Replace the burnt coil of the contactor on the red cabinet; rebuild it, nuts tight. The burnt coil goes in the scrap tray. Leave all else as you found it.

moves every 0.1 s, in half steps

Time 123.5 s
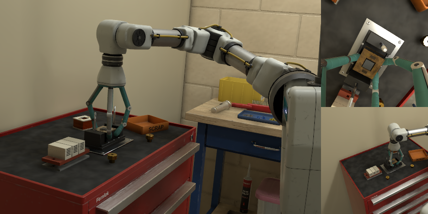C513 R471590536500600500591500458044t500457699i517513698m483513697e549521585

R503478497m503493499
R503458497i498493499m502493499
R503440497
R501434496
R503440495i495494498m505494498
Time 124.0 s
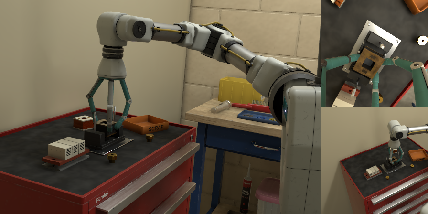C513 R471585537500600500591500458044t500457699i517513698m483513698e549518585

R501456496
hold
R501486498
hold
hold
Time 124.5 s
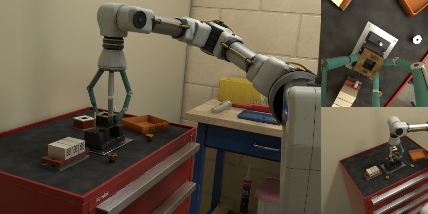C513 R471579536500600500591500458043t500458699i517514698m484514698e549517584

R501472498500502500500
R504448499500506500500e505478495
R505410505500510500500e508466492
R512384514500514500500e514456490
R520370532500514500500e523456494
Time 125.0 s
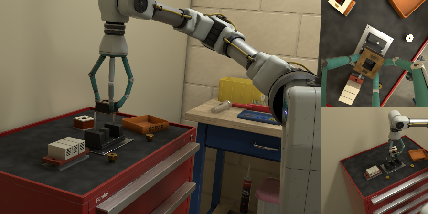C513 R472566538500600500588500453043t500458699i517514698m484514698e550512583

R533374552502516500500e538462503
R548400577502516500500e554482518
R559434599502516500500e570504532
R567478613500516500500e581528544
R568514619500516500500e590544550
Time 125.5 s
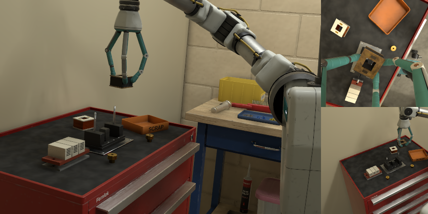C513 R481552555500600500583500444043t500458699i517514698m484514698e560509586

R568542617500518500500
R564562612502518500500
R563578606502516500500
R559588599502516500500
R555596592502516500500
